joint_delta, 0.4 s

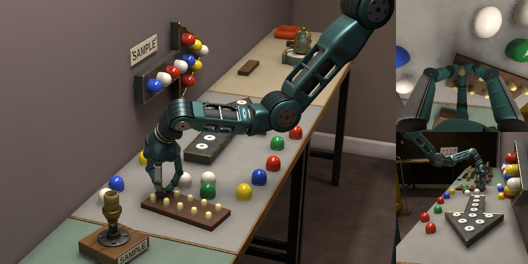R joints -34 34 68 -34 -80 -123, 544 243 35, 0 0 -100, -92 40 0, 13, tips 0 -15 153, 13 7 154, -13 7 153. Torso joints 694. Base. Camera -32 1691 887, 29 -87 -41, -95 -31 0

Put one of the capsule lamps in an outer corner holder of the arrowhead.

R501501518502485489505t500528480i465480469m535480470
